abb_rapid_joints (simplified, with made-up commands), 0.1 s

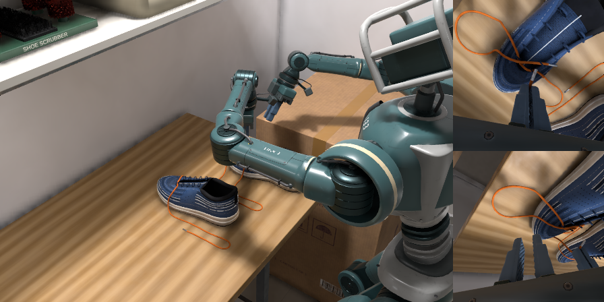R joints 78 39 -73 84 95 -72 -17, 561 -117 144, 15 49 -86, -87 48 12, 14. L joints 87 12 -83 71 85 -95 102, 533 31 134, 1 0 -100, -69 73 -1, 2. Torso joints 375. Base. Camera -278 889 919, 59 -56 -57, -70 -71 -3
T_ROB_R: MoveAbsJ [78.1,38.5,-73.0,83.9,94.9,-71.7,-17.4], v10, fine, tool0;
T_ROB_R: g_MoveTo 13.9;
T_ROB_L: MoveAbsJ [87.4,12.1,-83.5,70.8,85.1,-94.5,101.6], v10, fine, tool0;
T_ROB_L: g_MoveTo 2.2;
Set_torso [374.6];
Set_base [0.0,0.0,0.0];

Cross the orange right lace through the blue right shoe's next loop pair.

T_ROB_R: MoveAbsJ [75.8,37.4,-69.2,77.1,102.9,-75.9,-38.8], v300, fine, tool0;
T_ROB_L: MoveAbsJ [86.4,10.0,-83.8,69.0,84.5,-93.9,103.5], v150, fine, tool0;
T_ROB_L: g_MoveTo 0.0;
Set_base [0.0,0.1,0.0];
